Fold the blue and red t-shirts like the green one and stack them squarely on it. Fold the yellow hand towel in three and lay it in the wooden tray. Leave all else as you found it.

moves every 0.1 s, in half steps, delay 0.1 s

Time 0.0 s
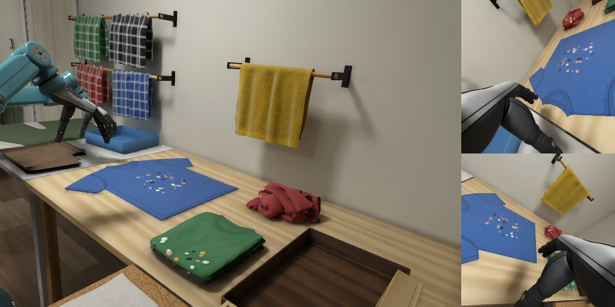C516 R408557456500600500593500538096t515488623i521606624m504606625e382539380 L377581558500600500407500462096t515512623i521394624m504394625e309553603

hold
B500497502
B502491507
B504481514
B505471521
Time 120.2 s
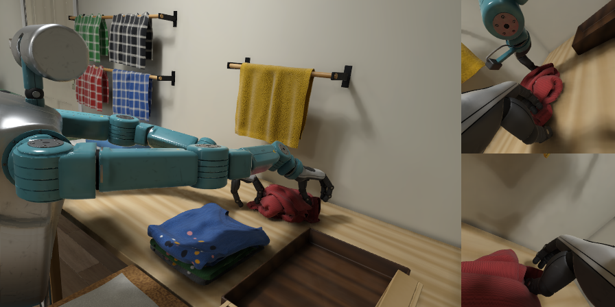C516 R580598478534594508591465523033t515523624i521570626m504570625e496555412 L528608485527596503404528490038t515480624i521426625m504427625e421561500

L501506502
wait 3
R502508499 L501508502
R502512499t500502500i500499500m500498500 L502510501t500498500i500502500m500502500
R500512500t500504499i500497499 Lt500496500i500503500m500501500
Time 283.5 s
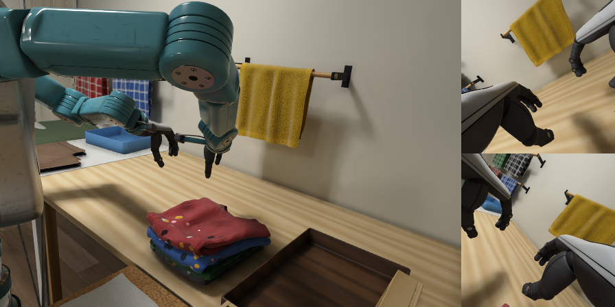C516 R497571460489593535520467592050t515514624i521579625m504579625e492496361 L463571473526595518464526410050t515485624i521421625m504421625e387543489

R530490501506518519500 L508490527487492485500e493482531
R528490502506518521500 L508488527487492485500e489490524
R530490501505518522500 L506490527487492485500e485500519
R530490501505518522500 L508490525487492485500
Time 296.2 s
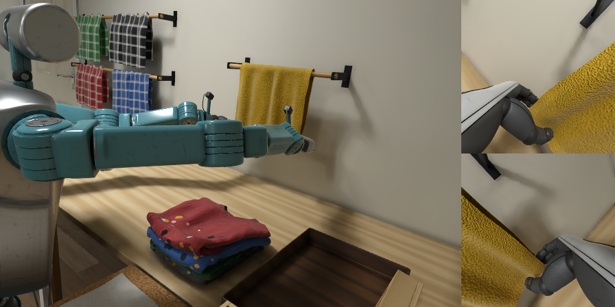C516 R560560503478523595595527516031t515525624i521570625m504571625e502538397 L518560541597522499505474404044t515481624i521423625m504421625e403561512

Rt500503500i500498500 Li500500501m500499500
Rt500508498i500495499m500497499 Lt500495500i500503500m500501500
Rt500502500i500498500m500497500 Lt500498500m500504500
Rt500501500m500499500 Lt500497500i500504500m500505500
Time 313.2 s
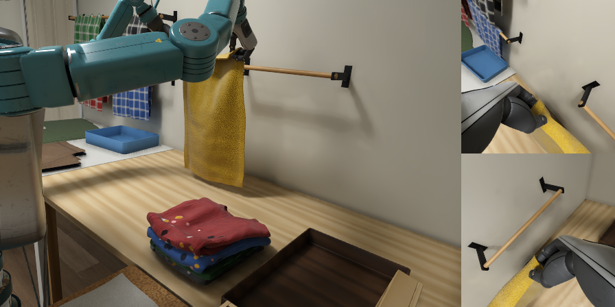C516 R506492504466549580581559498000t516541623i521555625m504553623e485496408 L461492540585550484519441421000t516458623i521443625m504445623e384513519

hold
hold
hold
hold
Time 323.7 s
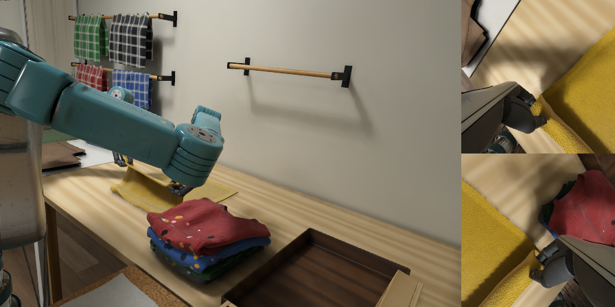C516 R470589463432563537540575447000t515541623i521555625m504554623e490541386 L425588502551563441560425472000t515458623i521444625m504445623e346557521

R513524517486498510500 L512528519488500510500e522488504
R513522515488500510500 L513526517488500510500
R510520512490500507500 L512522513488500510500
R507520510490500507500 L510522512490500507500
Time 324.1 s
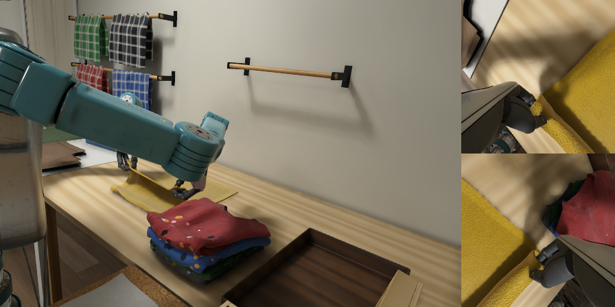C516 R473594466427561532535572441000t515541623i521555625m504554623e487542394 L428593505547561436565427479000t515458623i521444625m504445623e351554521

R507520510490500507500 L507522510492500507500
R507518508492500507500 L505520509492500507500
R507516508494500506500 L507516508494500506500
R506514506493500504500 L506516506494500506500
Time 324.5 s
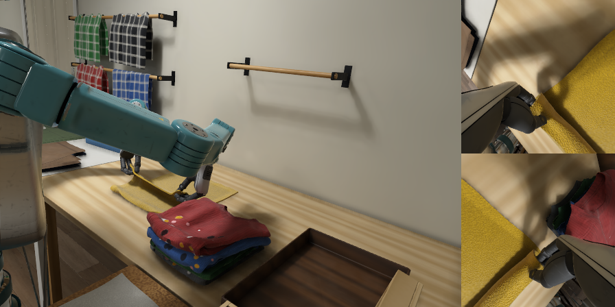C516 R474598468424559527531570435000t515541623i521555625m504554623e484542401 L429598507543558431569430484000t515458623i521444625m504445623e356554520

R506514505493500504500 L504516505494500506500
R503512503495500504500 L501512504495498504500
R501506502 L502506501
L501502502500500500500
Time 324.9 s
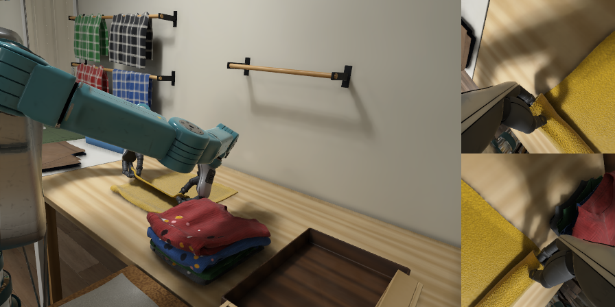C516 R475601469422557525528568432000t515541623i521555625m504554623e482543406 L430601508541557429572432488000t515458623i521444625m504445623e359554519

hold
hold
L500500500
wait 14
R499500502 L502500499
R497498505t501511496i499490496m500499500 L505498496t502489496i500510497m500501500
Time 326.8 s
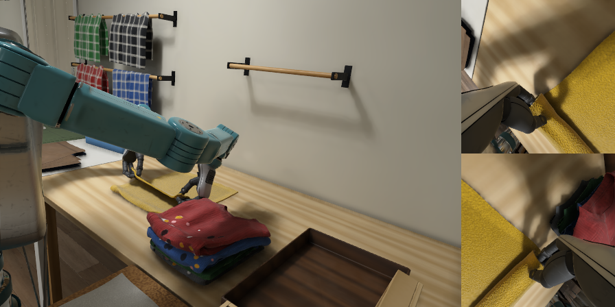C516 R475601469422557524528568432000t515541623i521555625m504554623e482543406 L430601509541557429572432488000t515458623i521444625m504445623e359554519

R496498507t501500499i500500499m500505501 L507498496t501500499i500501499m500496501
Rt500495501i500503500m500505502 L506498498t500506501i500498500m500497502
R497500505t500488501i500510500m500510501 L506498498t500513501i500491500m500491502
R500498506t500491501i500506500m500503501 L506498498t500509501i500495500m500498501
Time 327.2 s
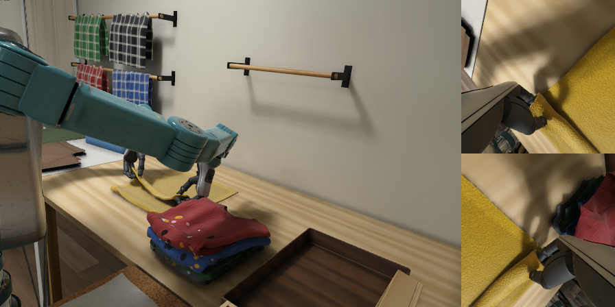C516 R474601470422557524528568432004t515538623i521557625m504558625e481542407 L432601508541557429572432488004t515461624i521443625m504442625e361554518

R500498508t500490500i500509500m500507500 L506500500t500510500i500492500m500494500
R502500508t500497500i500502500m500502500 L504500501502500499500t500502500i500499500m500499500
R502500508502500499500t500494500i500506500m500507500 L504500501t500506500i500494500m500493500
R504500507503500497500t500498500i500502500m500503500 L503500503502500499500t500502500i500498500m500497500
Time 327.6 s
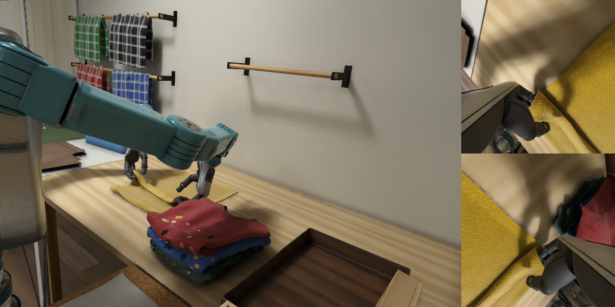C516 R474601471422557524528568432022t515528624i521565625m504565625e480542409 L433601508541557429572432487020t515471624i521436625m504436625e362554518

R507500510505500496500t500495500i500505500m500506500 L507500508505500496500t500506500i500494500m500493500
R510502514508500493500t500497500i500502500m500502500 L510502512508500493500t500502500i500498500m500498500
R514504519514500490500t500497500i500503500m500503500 L512504517513500488500t500504500i500496500m500496500
R519504521517500487500t500498500 L514506519517500487500i500498500
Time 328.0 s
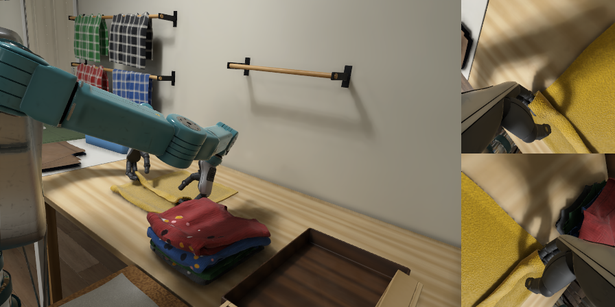C516 R476601474424559527531570436031t515524624i521569625m504570625e480542410 L434601510543559432570430484029t515475624i521431625m504431626e362553518

R520504523518502484500 L517504520519500486500
R518504524520500483500i500501500m500501500 L519504521518500484500i500499500
R518502524519500486500 L517502522518500484500
R519500521515500489500t501499500i500501500m500501500 L515500521517500487500t500501500i500499500m500499500
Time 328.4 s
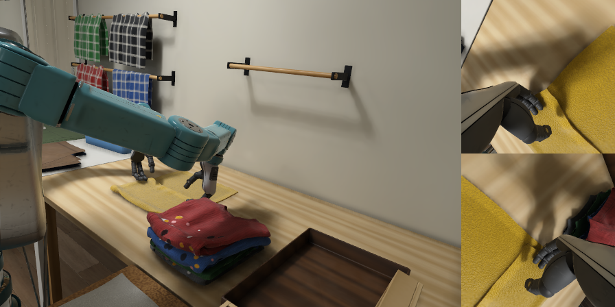C516 R481602479431563536539574446034t515523624i521571625m504571625e481542407 L438602515550562440561425474033t515477624i521429625m504429626e360554519

R519498521515500489500e508494491 L515496521515500489500
R518496519515500487500t500498500i500501500m500501500 L515496521515500489500t500502500i500499500m500499500
R519494521515502487500 L515494523515498487500
R521494521515502487500i500501500m500501500 L513494523515498487500i500499500m500499500
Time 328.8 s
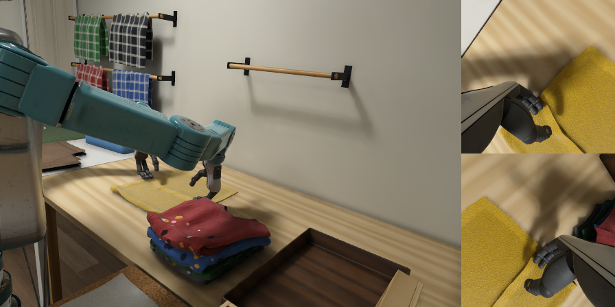C516 R485601484436564543546576454036t515522624i521572625m504572625e483541406 L442601519556564447555424465036t514479624i521428625m504428626e358554520

R521494521515500489500 L513494523514500490500
R518492519514500490500 L513494521514500490500
R512496511508500493500 L509494514
L501498504503500497500
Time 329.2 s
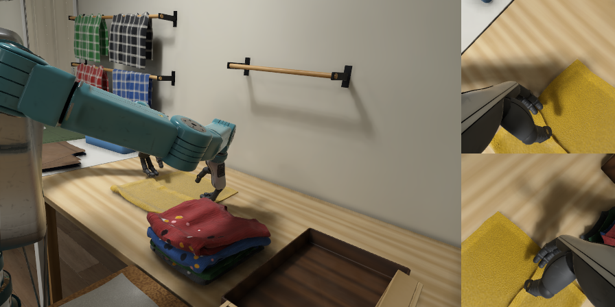C516 R489600489442564549552576462037t515521624i521573625m504573625e483541405 L445600524561564454549424458037t514479624i521427625m504427626e357553521

R502500499
L502500499
hold
L500500500
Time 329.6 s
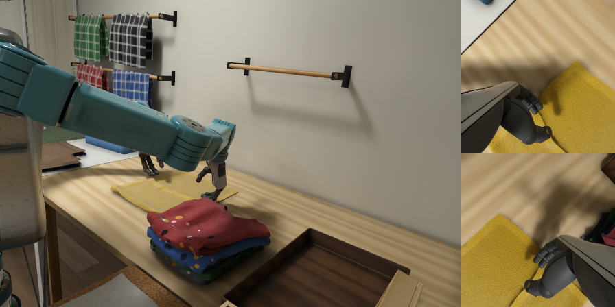C516 R489600489442564550552577462037t515521624i521573625m504573625e484541404 L445600525561564454548423457037t514479624i521427625m504427626e356553521

R501500502499498498500 L500500500500502500500
R504498505500492494500 L504498505504508501500
R507496510501484489500t500499500i500501500m500501500 L509496510511516503500
R510494514500480487500 L512494513513520502500
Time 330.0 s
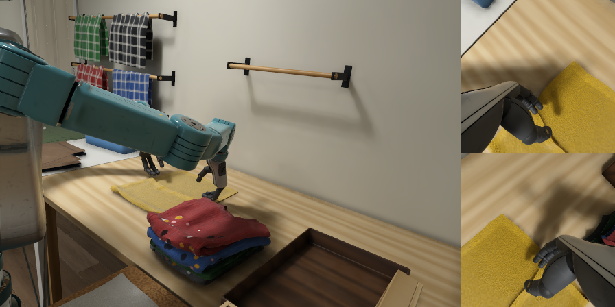C516 R490600489442566547556575464037t515521624i521573625m504573625e483541405 L445600525559565453547425454037t514479624i521427625m504427626e357553521

R510494514500478487500 L510494514515522502500
R510494514502478485500 L511494515515522502500e516480505
R510494514502478485500 L512494513515522502500
R512494513502478485500 L512494513515522502500
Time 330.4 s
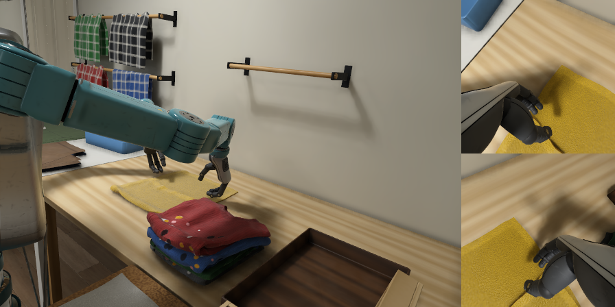C516 R492599492442572538568569475039t515520624i522574625m504574625e482538409 L448599528550572452539431439037t514479624i521427625m504427626e361550521

R512494513502478485500 L510494514516522504500t501501500i500499500m500499500
R510494514502478485500 L510494514516522504500
R510494514501478483500 L512494513515522502500
R509494516501476483500 L512496511515524502500
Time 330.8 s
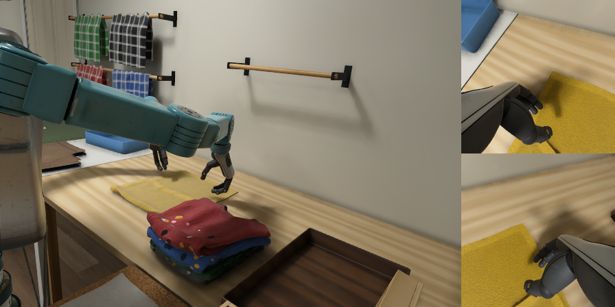C516 R495598494444578530578561488039t515520624i522574625m504574625e481536412 L450598531541578453529440426038t515480624i521426625m504426626e365546522

R509494514502476485500 L512494511515524502500
R510494514502476485500 L512492513515524502500
R510494514501476483500 L512494511516524504500t500501500
R510494514501476483500 L512494511518522503500
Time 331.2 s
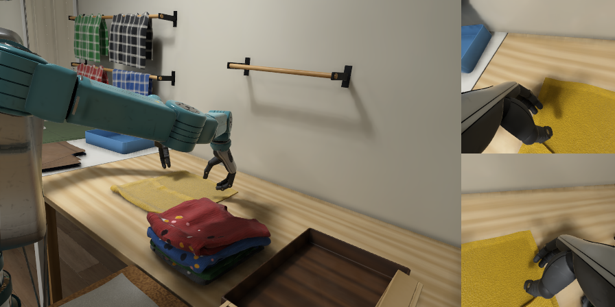C516 R497596497449584521586551503039t515520624i522574625m504574625e479535415 L452597534531584455516449416039t515480624i521426625m504426626e368544521

R510494514502476485500 L512494511517524501500
R509494514502476485500 L512494513515524502500
R509494514501476483500 L510494514516524504500
R510496512501478483500 L510494512516524504500
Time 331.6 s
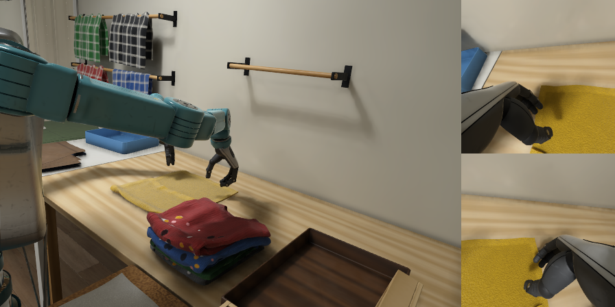C516 R499595500457589513589540520039t515520624i522574625m504574625e478533418 L454596537522589461501460409039t515481624i521426625m504426626e370542521

R510496512501478483500t500499500i500501500m500501500 L512494511517524501500i500499500
R508494512502476485500 L512494511517524501500
R509494514502476485500e500488506 L511494509515524502500
R509494514501476483500 L511496509515524502500
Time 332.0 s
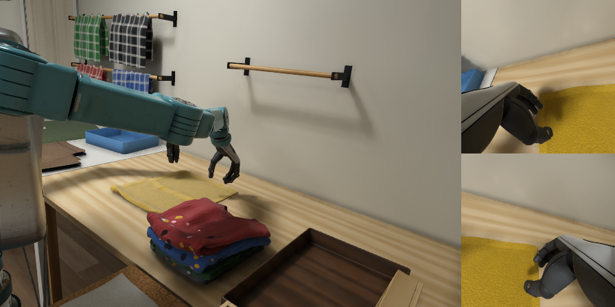C516 R502594502466594507589530535040t515520624i522574625m504575625e478533419 L456594539514594469485471406040t515481624i521425625m504426626e372540521

R509494514501476483500 L512496511515524502500m500499500e505486503
R508496512502476485500 L510494512515524502500
R510494512502476485500 L510494512515522502500
R510494512502478485500 L510496512516522504500
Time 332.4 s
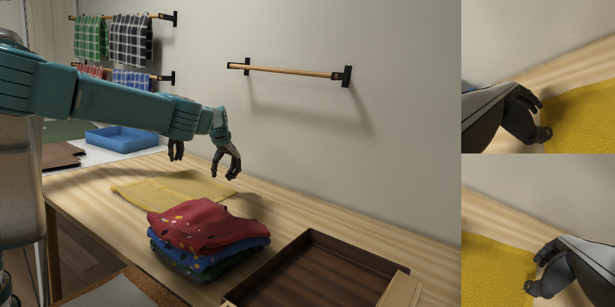C516 R504594505477597503584519551040t515519624i522575625m504575625e477531420 L458594542508597477468481407040t515481624i521425625m504425626e373538521

R510494512502478485500 L512494511516522504500
R510496512502478485500 L511494509515522502500
R510496512502478485500t500499500 L509496510515522502500t500501500
R508496512500478485500 L510496512515522502500
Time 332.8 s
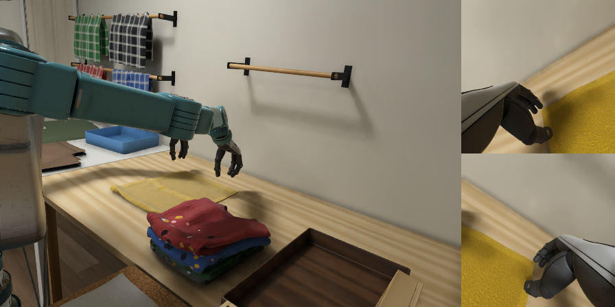C516 R507592507488599501576509565041t515519624i522575625m504575625e477531420 L460592544503599488454491412040t515481624i521425625m504425626e374537521

R508496512500478485500 L510496512513522502500
R508494512502480487500 L510496512513520502500
R509496510502482487500 L509496510513518500500
R506498506500488492500 L506496506508512500500
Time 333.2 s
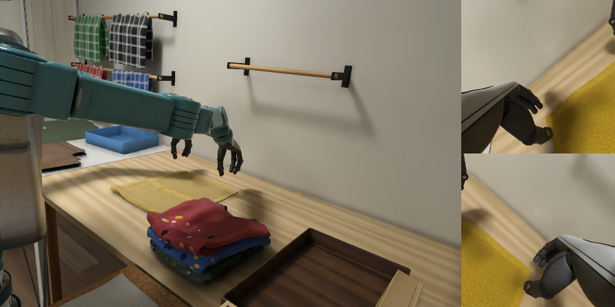C516 R509591510498600500565501576041t515519624i522575625m504575625e476530421 L462592547500600498441498420041t515481624i521425625m504425626e374536521

hold
hold
hold
L500502500
R500514500e501532496 L500514500e500536494
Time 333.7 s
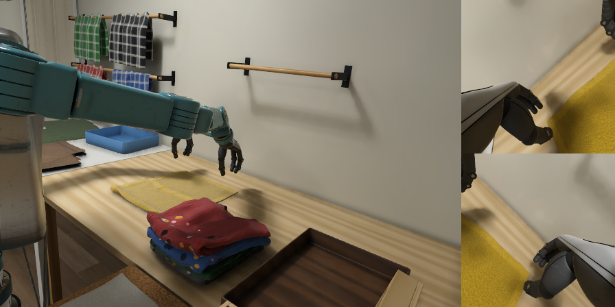C516 R509591510500600500562500578041t515519624i522575625m504575625e476530422 L463591548500600500438501422041t515481624i521425625m504425626e374536521

R500534500e502572493 L501532498e502580487
R500550500e502596493 L499550498499500502500e504604484
R502548501e501596496 L501548502e505604482
R502538499e499590498 L501538502e507596481
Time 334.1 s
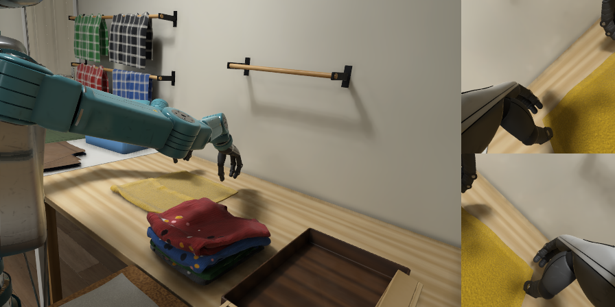C516 R509598510500600500562500578041t515519624i522575625m504575625e476543421 L463598548500600500438500422041t515481624i521425625m504425626e374549519

R500520500e492572500 L500522500e508576479
R500504500e488542502 L500504500502500499500e506544477
R499496498e490514501 L499496498e504516484
hold
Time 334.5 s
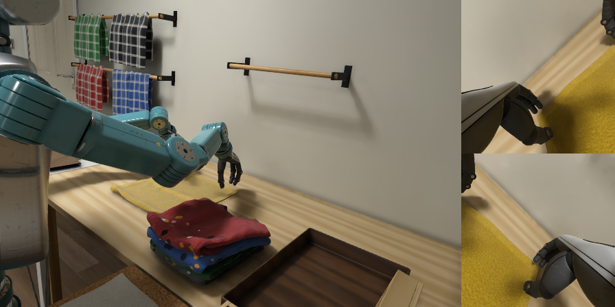C516 R510603510500600500563500578041t515519624i522575625m504575625e475558421 L463603548500600500437500422041t515481624i521425625m504425626e376565515

R500504500500500500500
hold
R499504502 L500504500
R499510504 L500510500
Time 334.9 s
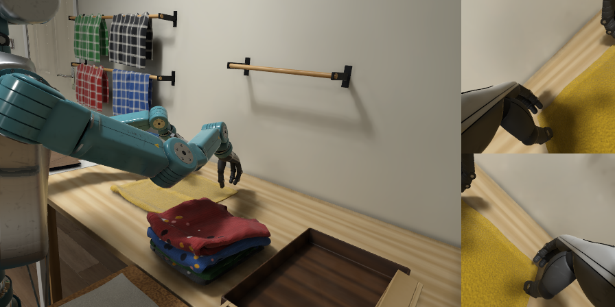C516 R510603510500600500563500578041t515519624i522575625m504575625e474558421 L462603548500600500438500422041t515481624i521425625m504425626e376566514

R500516506 L502516501
R502518506 L502518501
R502518506 L502518501
R500518508 L501518502
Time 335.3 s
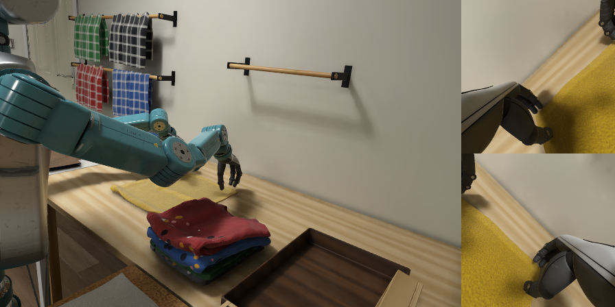C516 R510605511500600500563500578041t515519624i522575625m504575625e473558422 L463605548500600500437500422041t515481624i521425625m504425626e376566514

R500518508 L502518501
R502518508 L502518499
R500514506 L500516500
hold
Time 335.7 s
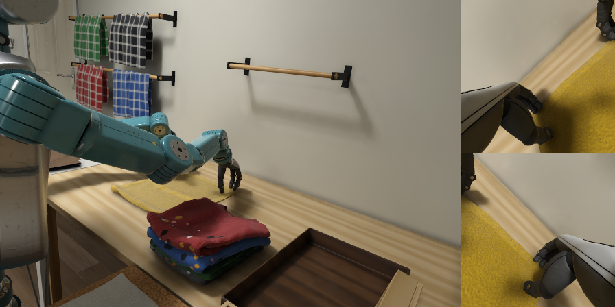C516 R510609513500600500563500578041t515519624i522575625m504575625e471557425 L463609548500600500438500422041t515481624i521425625m504425626e377567513

R500506500i500501500 Lm501499500
Rm501501500 L500508500498500501500i500499500
Rt501500501
Ri499502501 L500506500t500500501
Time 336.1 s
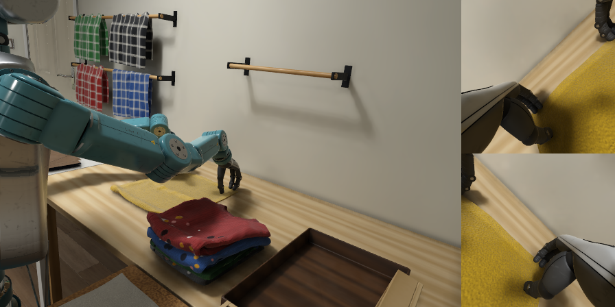C516 R510609513501600500563499578041t515518624i521574625m504575625e471557425 L463609548500600500437500422041t515482624i521425625m504425625e376567513

Rt501501500i499500500 Lt500499500i500501500m500501500
R499506498t501508499i500495500m500497500 L499506498t501492499i500505499m500502499
Rt502515497i500490498m500495499 Lt501485497i500509498m500505499
R499506496t502519496i500488498m500493499 L497506497t502481496i499512498m500506499
Rt501516497i500490498m500494499 Li499510498m500506499
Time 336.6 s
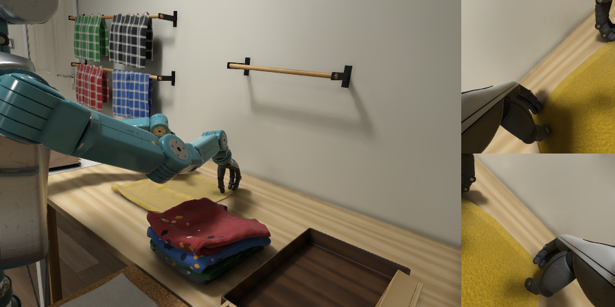C516 R509609513500600500562499578028t516527623i521568625m505572624e471557425 L463610548500600500437500422028t516473623i521431624m504428624e377567513

R499504496i500493499m500494500 L498504499t501490498i500508499m500505500
R498504494t500506499i500494499m500495500 L496504499t500494499i500506499m500505500
Rt500503500m500496500 L495504497t500495499m500504500
R499504496m500497500 Lt500495499i500505499m500504500
